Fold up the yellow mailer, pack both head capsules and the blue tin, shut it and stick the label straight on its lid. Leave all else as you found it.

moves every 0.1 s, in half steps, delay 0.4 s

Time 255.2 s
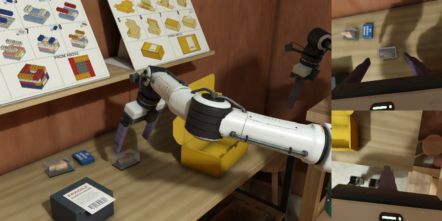C522 R617621560480597517566501575000e702564570 L475635509469591527567501575118e525574422

R502498501 L503498499
L503498499
hold
hold
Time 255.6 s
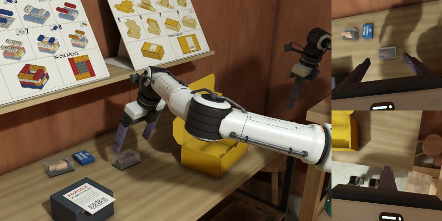C522 R617621560481597517566500575000e702564570 L475635509469591527567501575118e525574422

L490524511502504501500
L479546518502506501500
L475556521501506498500
L479552523502506501500
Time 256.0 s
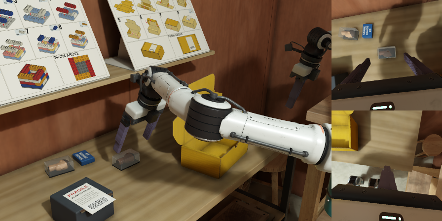C522 R617621560481597517566500575000e702564570 L476635509469591527567501575118e525574421

L484542518502504501500
L487530511502504501500
L492516507
hold
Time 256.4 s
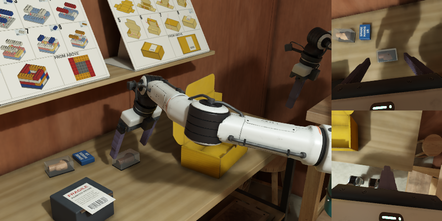C522 R617621560481597517566500575000e702564570 L472643512470591529569500572118e525579425

hold
L501500498500500500462
hold
hold
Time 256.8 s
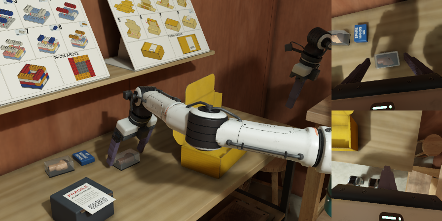C522 R617621560481597517566500575000e702564570 L469650515471590531571499570118e526583429

hold
hold
hold
L500494500
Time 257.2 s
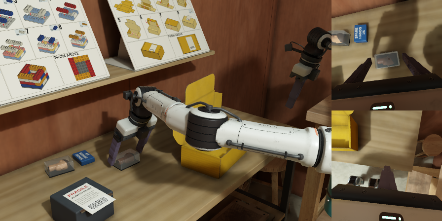C522 R617621560481597517566500575000e702564570 L469650515471590531571499570097e526583429

L502472496
L506446492e498468490
R501500498 L518438482e497460471
L527446474
L518468478
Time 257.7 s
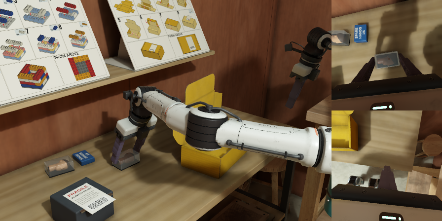C522 R617621560481597517566500575000e702564570 L469650515471590531571499570082e526583429

hold
hold
hold
L530486455498498499500
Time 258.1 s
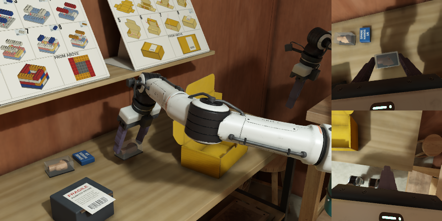C522 R617621560481597517566500575000e702564570 L473638512470590531571500570082e525576423

L561474410500496500500
L576466391502496501500e503480370
L586466387500496500500e514484374
L594468389499496497500e522496381
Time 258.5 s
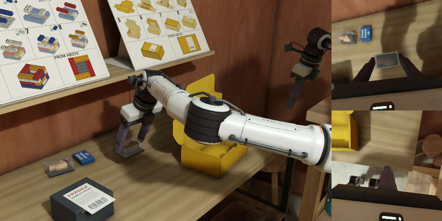C522 R617621560481597517566500575000e702564570 L475636510471591531571499570082e525575417

L594470398499496497500e526504399
L587474412496496498500e527504419
L577478430496496498500
L565482446499496497500
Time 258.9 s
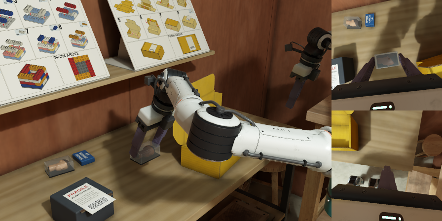C522 R617621560481597516566500575000e702564570 L490630489469590530569500572082e526572395

L546488461499494497500
L531492480
L523498503498496499500
L522500527498494499500
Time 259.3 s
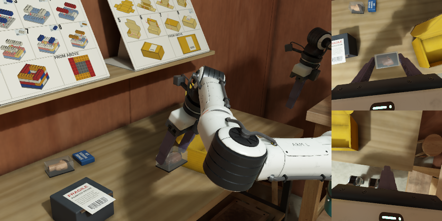C522 R617621560481597516566500575000e702564570 L509624470468590529567500574082e532573376

L532502555
L544504580500496500500
L557504598500496500500e479452613
L568506612501496498500e488450634
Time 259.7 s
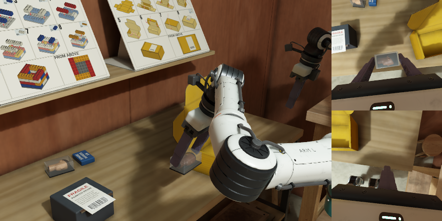C522 R617621560481597517566500575000e702564570 L517622465467590528564499577082e533574373

L575506620501496498500e502458648
L577508624500496500500
L578510622502496501500
L577510620
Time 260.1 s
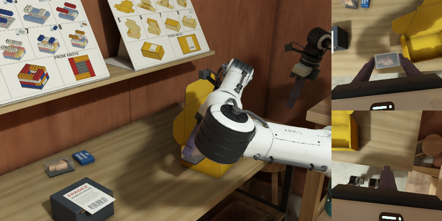C522 R617621560481597517566500575000e702564570 L528623485466591526561500579082e528563400

L575512612503498499500e550496624
L564524593e549504600
L540554557e528524567
L516572526e508534536
